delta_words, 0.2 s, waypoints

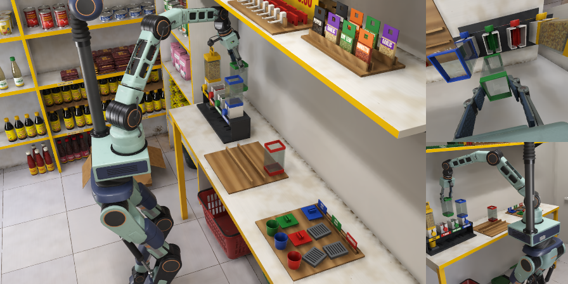R 92 902 1995, 32 94 13, -40 1 92, 57. Base. Camera 1226, -2 56 83, 100 3 0

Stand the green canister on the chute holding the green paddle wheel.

R left 40 near 10 tipaway 0 close 5 B500500500
